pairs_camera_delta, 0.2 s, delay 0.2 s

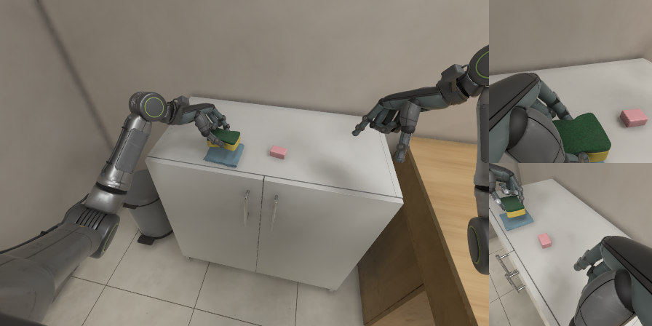R 328 -51 606, -33 85 41, -38 -52 77, 83, tips 18 -13 147, 18 124 148, 8 52 89, -12 48 79, -25 46 71. L -66 -85 778, 61 66 44, -31 70 -64, 27, tips 18 -24 148, 18 -84 149, 7 -53 77, -12 -51 68, -26 -49 62. Head 13 45. Camera 561, 0 -71 -71

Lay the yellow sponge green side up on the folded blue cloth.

R: position x=+0 y=+0 z=+0 rotation rx=+0.0 ry=+0.0 rz=+0.0 thumb thumb_x=+0 thumb_y=+0 thumb_z=+0 index index_x=+1 index_y=+0 index_z=+0 middle middle_x=+0 middle_y=+0 middle_z=+0 ring ring_x=+0 ring_y=+0 ring_z=+0 little little_x=+0 little_y=+0 little_z=+0 | L: position x=+1 y=+23 z=+24 rotation rx=-0.1 ry=+0.4 rz=-0.3 grip=-14 thumb thumb_x=+0 thumb_y=-6 thumb_z=-1 index index_x=+1 index_y=+5 index_z=-1 ring ring_x=+0 ring_y=+0 ring_z=+0 little little_x=+1 little_y=+0 little_z=+0
